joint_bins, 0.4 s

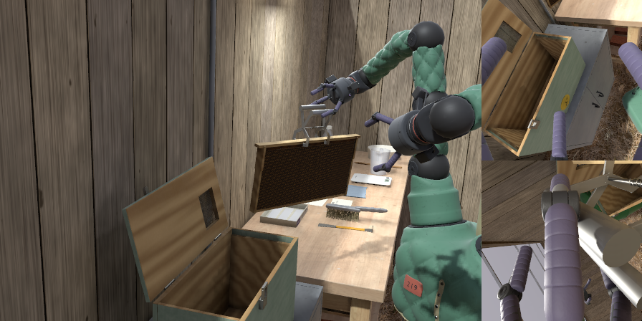R joints 98 -17 0 119 -112 -93 136, 222 -524 1512, 93 11 -34, -31 -20 -93, 79. L joints 2 3 14 91 44 86 75, 438 73 1526, -15 -89 -42, -99 14 5, 102. Torso joints 462. Camera 1268 1025 1800, -44 -86 -25, -90 44 3

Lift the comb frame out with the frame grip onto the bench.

150 166 134 100 138 137 128 103 128 128 128 128 128 128 128 255 128
